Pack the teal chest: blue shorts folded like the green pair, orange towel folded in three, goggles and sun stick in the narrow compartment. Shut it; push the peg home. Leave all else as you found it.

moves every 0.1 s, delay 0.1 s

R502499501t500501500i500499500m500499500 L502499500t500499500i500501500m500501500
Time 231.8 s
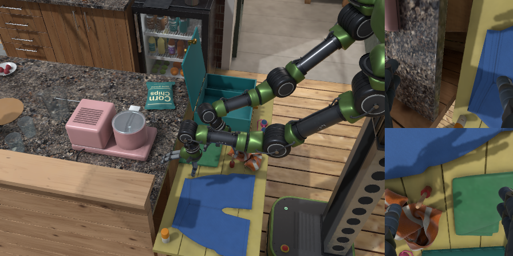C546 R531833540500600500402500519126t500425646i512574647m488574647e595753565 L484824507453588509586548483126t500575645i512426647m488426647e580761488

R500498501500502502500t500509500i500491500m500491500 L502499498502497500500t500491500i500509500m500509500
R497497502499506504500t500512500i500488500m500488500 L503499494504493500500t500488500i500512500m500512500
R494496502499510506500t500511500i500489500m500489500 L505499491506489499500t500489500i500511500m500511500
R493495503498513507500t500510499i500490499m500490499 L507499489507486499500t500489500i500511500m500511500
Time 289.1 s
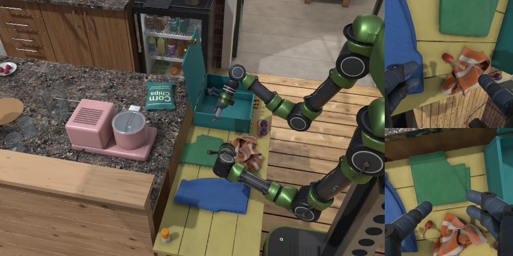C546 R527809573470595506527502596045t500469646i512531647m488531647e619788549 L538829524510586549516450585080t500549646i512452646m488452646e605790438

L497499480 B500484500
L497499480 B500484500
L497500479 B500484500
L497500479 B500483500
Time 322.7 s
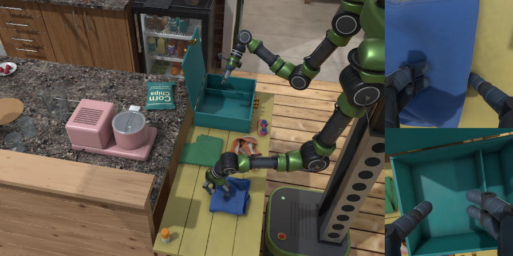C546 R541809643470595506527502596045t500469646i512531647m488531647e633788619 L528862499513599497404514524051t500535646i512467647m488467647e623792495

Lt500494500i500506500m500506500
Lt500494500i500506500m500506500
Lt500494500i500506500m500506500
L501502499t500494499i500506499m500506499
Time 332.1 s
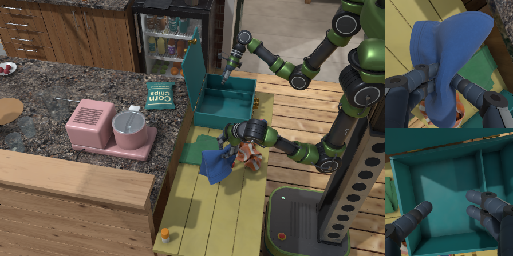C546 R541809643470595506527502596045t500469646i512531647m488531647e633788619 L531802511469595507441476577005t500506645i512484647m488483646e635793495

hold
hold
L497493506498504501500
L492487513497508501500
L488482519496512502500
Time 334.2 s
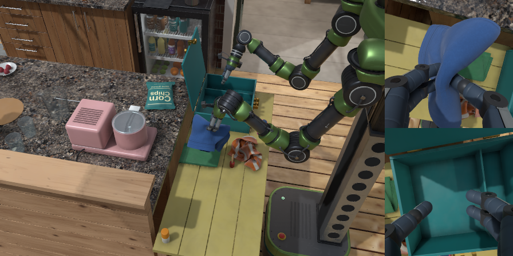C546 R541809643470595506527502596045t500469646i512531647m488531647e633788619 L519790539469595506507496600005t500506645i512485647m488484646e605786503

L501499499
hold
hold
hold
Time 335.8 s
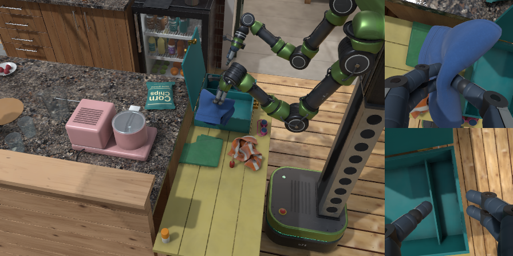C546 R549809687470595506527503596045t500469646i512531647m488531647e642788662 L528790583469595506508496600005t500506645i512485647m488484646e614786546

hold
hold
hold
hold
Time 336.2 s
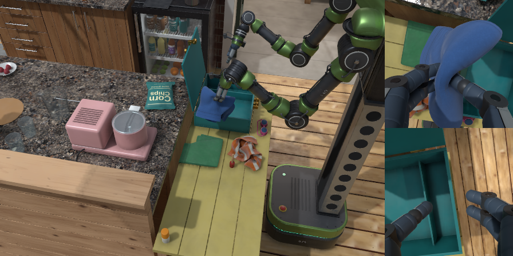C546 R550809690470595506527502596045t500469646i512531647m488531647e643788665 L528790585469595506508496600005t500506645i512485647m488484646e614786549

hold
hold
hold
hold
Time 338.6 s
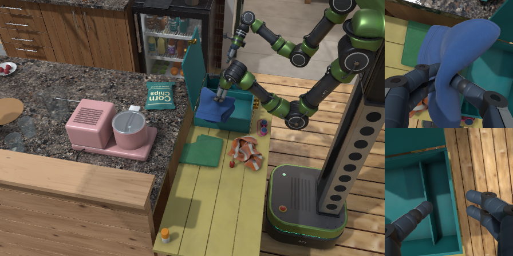C546 R550809690470595506527502596045t500469646i512531647m488531647e643788665 L528790586469595506508496600005t500506645i512485647m488484646e614786549

hold
hold
hold
hold
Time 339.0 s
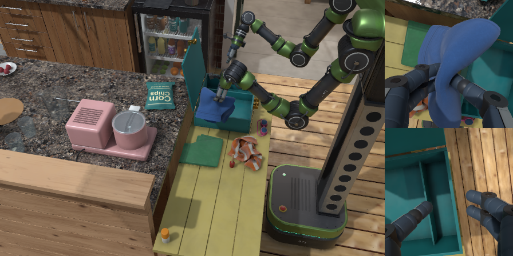C546 R550809690470595506527502596045t500469646i512531647m488531647e643788665 L528790586469595506508496600005t500506645i512485647m488484646e614786549

hold
hold
hold
hold
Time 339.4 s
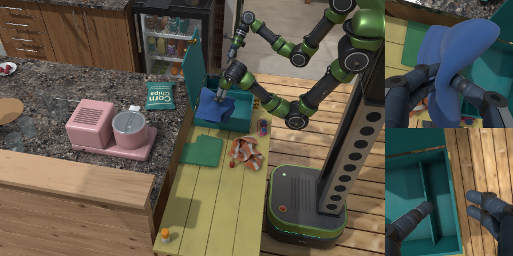C546 R550809690470595506527502596045t500469646i512531647m488531647e643788665 L528790586469595506508496600005t500506645i512485647m488484646e614786549

hold
hold
hold
hold
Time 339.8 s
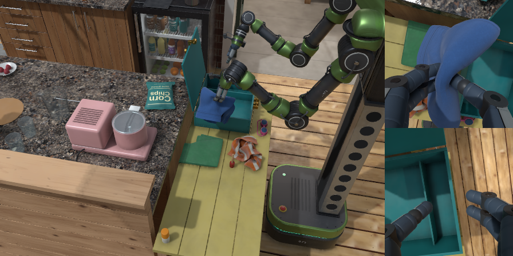C546 R550809690470595506527502596045t500469646i512531647m488531647e643788665 L528790586469595506508496600005t500506645i512485647m488484646e614786549

hold
hold
L502507499499501498500
L503515499499502496500
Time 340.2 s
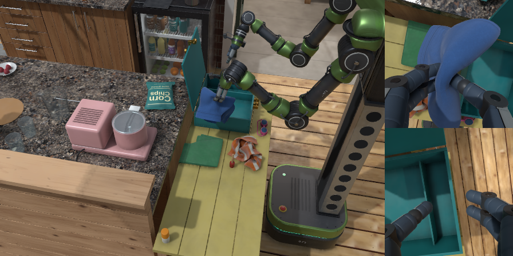C546 R550809690470595506527502596045t500469646i512531647m488531647e643788665 L528790586469595506508496600005t500506645i512485647m488484646e614786549

L503522499498503495500
L503525499498503494500
L503525499498503494500
L503525499498504493500
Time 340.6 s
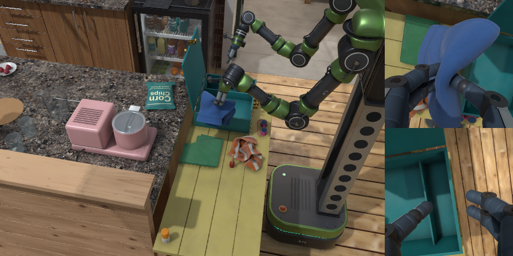C546 R550809690470595506527502596045t500469646i512531647m488531647e643788665 L529797585475597505510497599005t500506645i512485647m488484646e615786549

L503525499498504493500
L503524500498504493500
L503523502498503494500
L504522506498503494500
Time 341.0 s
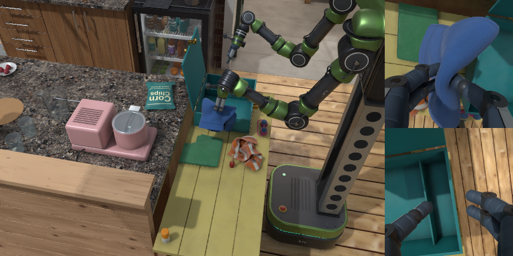C546 R550809690470595506527502596045t500469646i512531647m488531647e643788665 L530806585483598504514499599005t500506644i512485647m488484646e614786549

L505521512498503495500
L506520519499503496500
L507519525499503496500
L508518529499503496500
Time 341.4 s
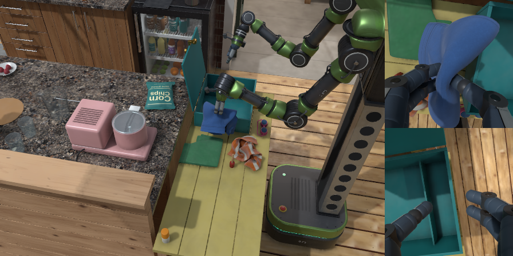C546 R550809690470595506527502596045t500469646i512531647m488531647e643788665 L531814589490599502518500598005t500506644i512485647m488484646e613786551

L508517530499502496500
L508515529499502497500
L507514528500501497500
L507513528500500498500
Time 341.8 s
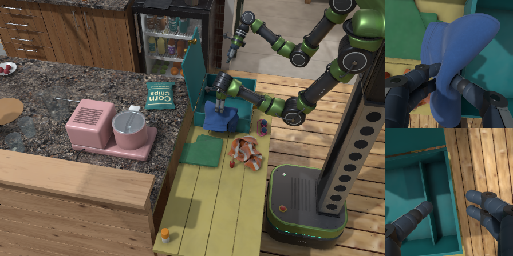C546 R550809690470595506527502596045t500469646i512531647m488531647e643788665 L533821599495600501521500598004t500506644i512485647m488484646e612785554

L507512528500500498500
L507512528500500498500
L507512527500500498500
L507512526500500498500
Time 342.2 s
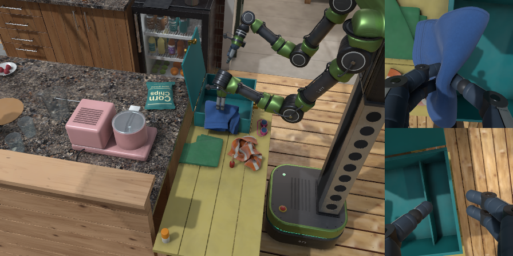C546 R550809690470595506527502596045t500469646i512531647m488531647e643788665 L535825609498600500521500598004t500506644i512485647m488484646e612784558

L506512525
L506513524
L506513523
L506513523
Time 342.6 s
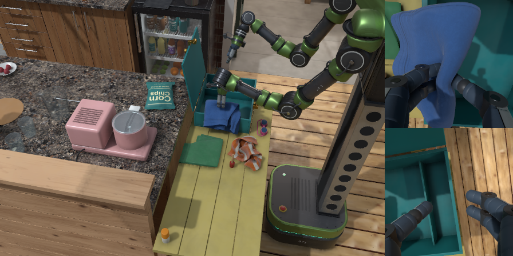C546 R550809690470595506527502596045t500469646i512531647m488531647e643788665 L537830618500600500521500598005t500506644i512485647m488484646e611782562

L506513521
L506513520
L505513518
L504512516
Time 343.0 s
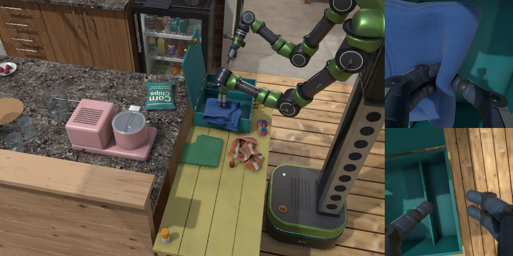C546 R550809690470595506527502596045t500469646i512531647m488531647e643788665 L539835626500600500521500598004t500506644i512485647m488484646e610781565

L503508510
hold
hold
hold
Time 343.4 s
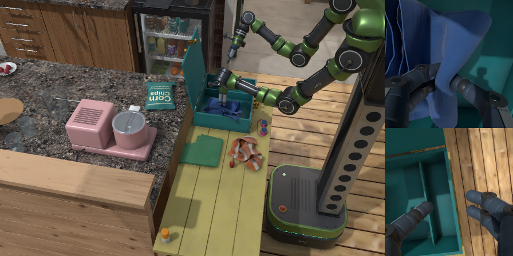C546 R550809690470595506527502596045t500469646i512531647m488531647e643788665 L540838631500600500521500598004t500506644i512485647m488484646e610781567

hold
hold
hold
hold
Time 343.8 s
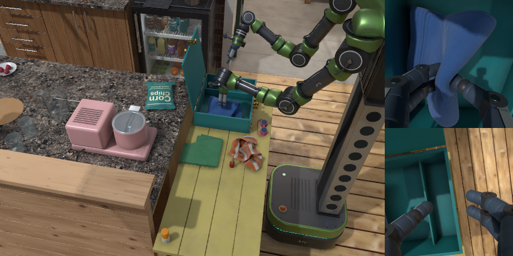C546 R550809690470595506527502596045t500469646i512531647m488531647e643788665 L540838631499600500521500598004t500506644i512485647m488484646e610781567

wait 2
L502502504
L503505509
L504509513
L504510515500500499500
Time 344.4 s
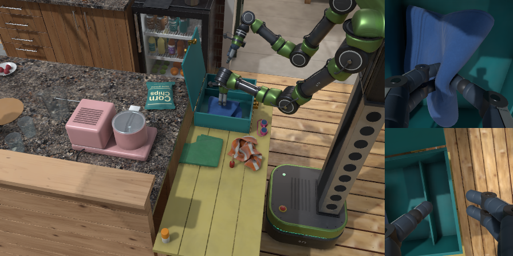C546 R550809690470595506527502596045t500469646i512531647m488531647e643788665 L540840633499600500521500598004t500506644i512485647m488484646e610780568

L504512516
L505512517
L505513517
L505513516
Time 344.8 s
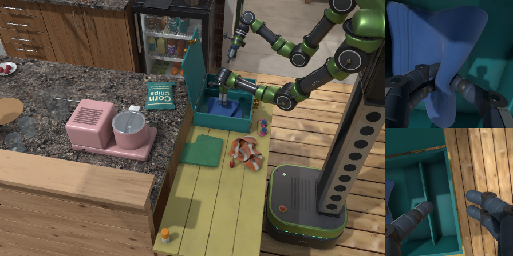C546 R550809690470595506527502596045t500469646i512531647m488531647e643788665 L541844638501600500521500598004t500506644i512485647m488484646e608778571

L505513517
L505514517
L505514516
L504514516
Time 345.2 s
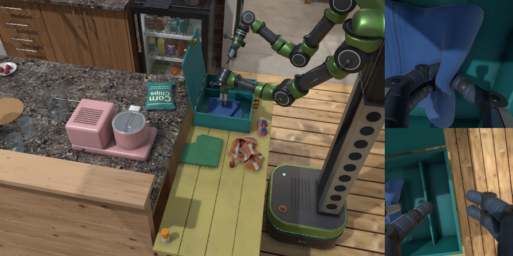C546 R550809690470595506527502596045t500469646i512531647m488531647e643788665 L543850645501600500521500598004t500506644i512485647m488484646e606776575

L504514515500501500500
L504513514
L504512513
L504511511
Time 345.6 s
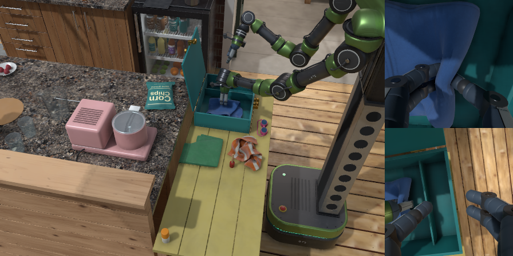C546 R550809690470595506527502596045t500469646i512531647m488531647e643788665 L543855650501600500521500598004t500506644i512485647m488484646e603771580

L503507507
hold
hold
hold
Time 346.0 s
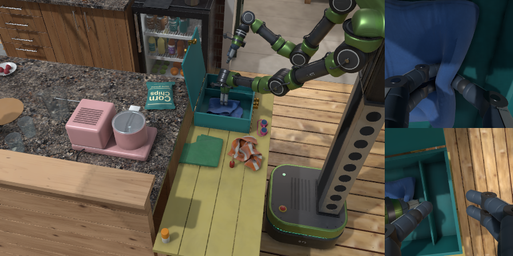C546 R550809690470595506527502596045t500469646i512531647m488531647e643788665 L544857653501600500521500598004t500506644i512485647m488484646e601768584

Lt500484491
Lt500493495i500510496m500508497
Lt500510500i500497499m500497500
Lt500521501i500488500m500489501
Lt500522501i500486500m500487501
Lt500519500i500488500m500489500
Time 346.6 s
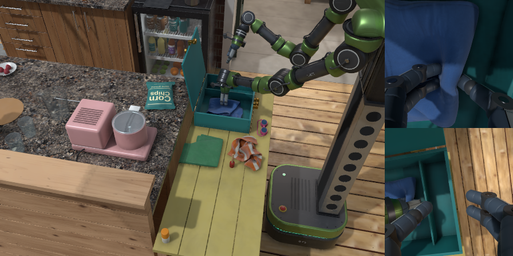C546 R550809690470595506527502596045t500469646i512531647m488531647e643788665 L544857653501600500521500598023t500519645i512479646m488479646e601768584

Lt500507500i500495500m500495500
Lt500501500m500499500
hold
hold
hold
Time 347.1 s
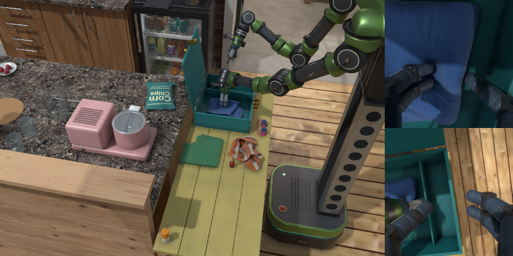C546 R550809690470595506527502596045t500469646i512531647m488531647e643788665 L544857653501600500521500598041t500530645i512472646m488472646e601768584

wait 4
L501498498
L501497497
L500496496
L500496496501499501500
L500496496
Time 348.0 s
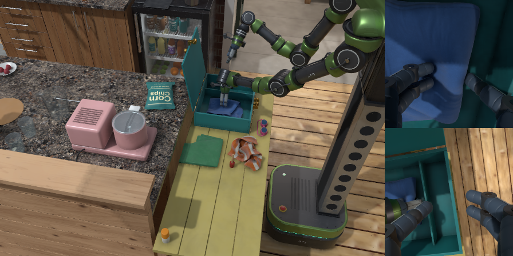C546 R550809690470595506527502596045t500469646i512531647m488531647e643788665 L544857652501600500521500598041t500530645i512472646m488472647e601769583

L501496496
hold
hold
hold
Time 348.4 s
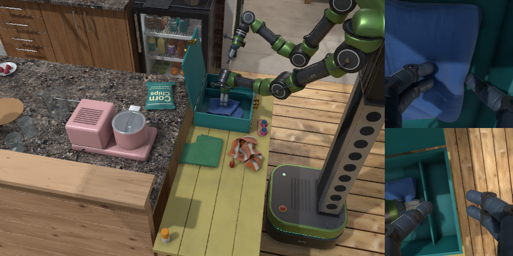C546 R550809690470595506527502596045t500469646i512531647m488531647e643788665 L544856651500600500521500598041t500530645i512472646m488472647e603771581

L500485498
L500472497
R501499498 L500460494500500501500
R501499497 L501456491500499503500
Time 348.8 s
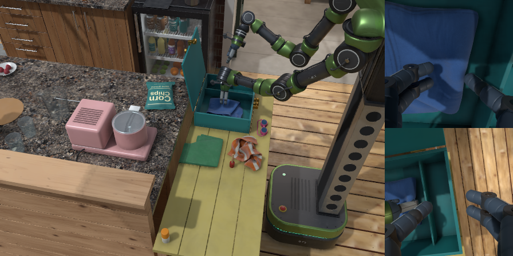C546 R550809690470595506527502596045t500469646i512531647m488531647e643788665 L544850651500600501521499598041t500530645i512472646m488472647e604772580

R501499494 L501452487500498505500
R501499491 L501450482501498506500
R501499486 L501451477501498507500
R501499483 L502455472502497507500
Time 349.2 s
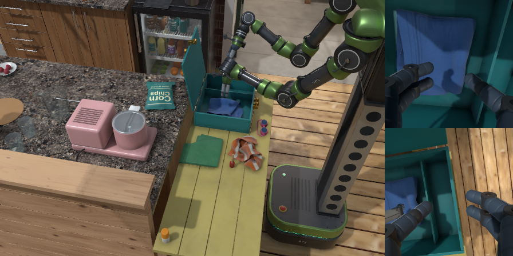C546 R550809688470595506527502596045t500469646i512531647m488531647e643788665 L543834647494600501519500598041t500530645i512472646m488472647e610778575

R500499480501498500500 L502464468502495506500
R500500479501496499500 L502474468502493505500
R500500484 L501485477
L501493488500497501500
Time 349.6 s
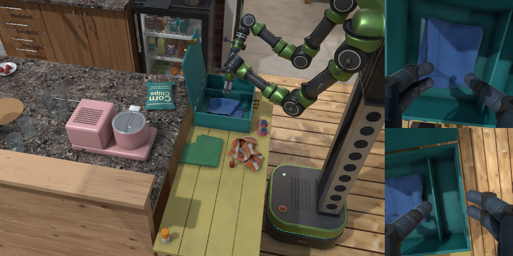C546 R550809682470595506524501597045t500469646i512531647m488531647e644789663 L544822637486599503513499599041t500530645i512472646m488472647e616784567

hold
hold
hold
R501499487501496500500t500502500i500497500m500497500 L503495483501495501500
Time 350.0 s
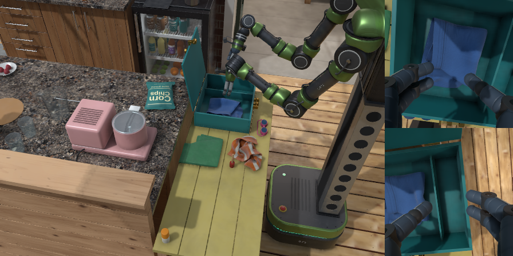C546 R550809681471595506523501597045t500469646i512531647m488531647e644789662 L544821635486599503511499599041t500530645i512472646m488472647e618785565

R501500473502493499500t500505499i500496499m500496499 L505491467502490501500
R500500460503490498500t500502500i500497500m500497500 L507488451503486501500
R500500453503490498500t500506498i500496499m500496499 L508488444503486501500
R499501448503489497500t500499500i500500501m500500501 L509489440503485501500
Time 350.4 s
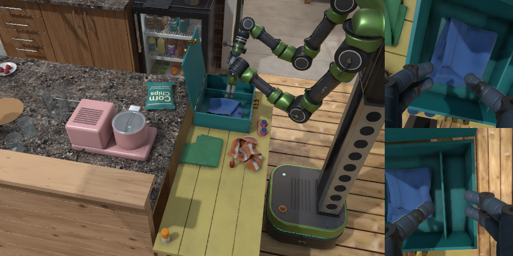C546 R550809672471596506515498599039t500472645i512528646m488528646e644789660 L545818624484599504500496600041t500530645i512472646m488472647e622787560

R499502444502489497500 L510491437503485501500
R499502442502489497500t500497501 L512492435502485501500
R499502440502489498500 L513493434502485501500
R499502438502489498500 L514494434502485501500
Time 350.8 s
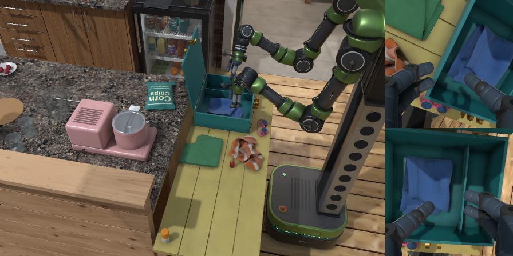C546 R549810653474596505502495600040t500471645i512528647m488528647e643789655 L548815602482598504482492598041t500530645i512472646m488472647e633792550

R500502438502489498500 L514495434502484501500
R500502439502488498500 L514497436502485501500
R500503441502488497500 L513498438502485500500
R500504443502487497500 L513499441501487498500
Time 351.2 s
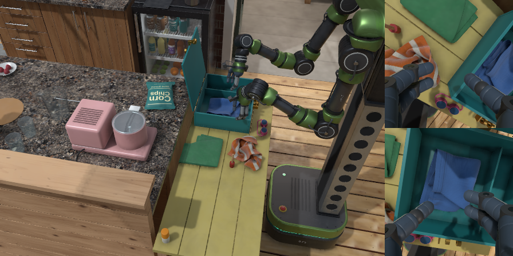C546 R549811631476597505488492599040t500471645i512528647m488528647e641789650 L553814579481598504465489593041t500530645i512472646m488472647e647793542

R501505445502487497500 L513500443500488496500
R501506446502487497500 L513501445499489495500
R501506446501487497500 L513501445499489495500
R502507446501487497500 L514502446499489495500
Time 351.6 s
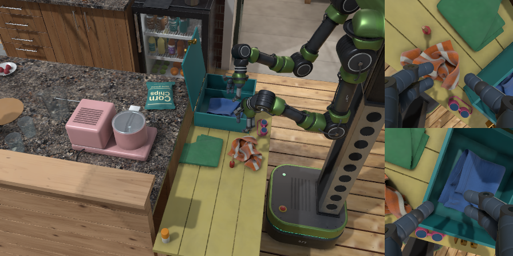C546 R549813612479598505473490596040t500471645i512528647m488528647e636787643 L558814559484599503451490587041t500530645i512472646m488472647e655793541

R502508446501487497500 L514502447499489495500
R503509447501488498500 L514503449499489495500
R502509448501488498500 L514503451499490495500
R502509450501488498500 L514504452500490495500
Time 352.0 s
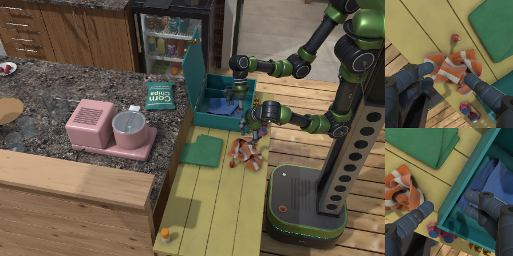C546 R550816593482598504458489590040t500471645i512528647m488528647e631783636 L562815541490599501440493579041t500530645i512472646m488472647e657793543

R502509451501489497500 L514504454500490495500
R503509453501489497500 L514505456500491495500
R503509455501490498500 L514505458499491495500
R503509457501490498500 L514505460499492496500
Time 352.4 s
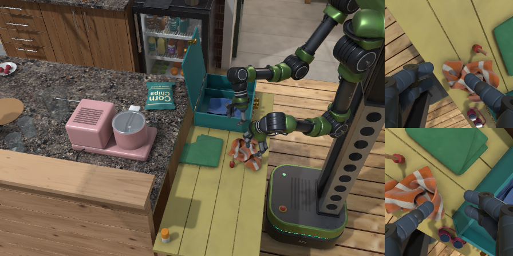C546 R550820576485599503446489584040t500471645i512528647m488528647e626779628 L567817525496600501431496572041t500530645i512472646m488472647e656793544

R503508461501491498500 L513505464499493496500
R502505473 L509503476499495497500
R502502487500497500500
L502500498
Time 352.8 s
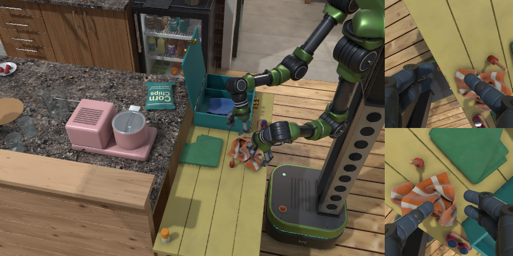C546 R551823563487599503438489578040t500471645i512528647m488528647e621773620 L571819513500600500425500566041t500530645i512472646m488472647e653793544

hold
hold
R501499501
hold
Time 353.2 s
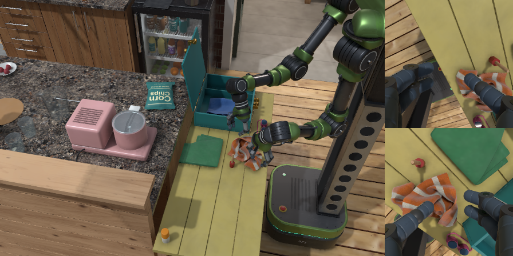C546 R551823563486599503438489578040t500471645i512528647m488528647e621773620 L571819513500600500425500566041t500530645i512472646m488472647e653793544

R500499501 L501499501
hold
hold
hold
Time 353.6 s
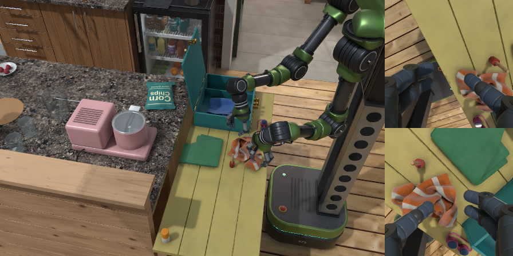C546 R551823563486599503438489578040t500471645i512528647m488528647e621773620 L571819513500600500425500566041t500530645i512472646m488472647e653793544

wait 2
R501502501 L501501501
R501507501e499507500 L501507501e500508500
R501516501e499516500 L501516501e500517500
R501525501e499524500 L502524501e500524500
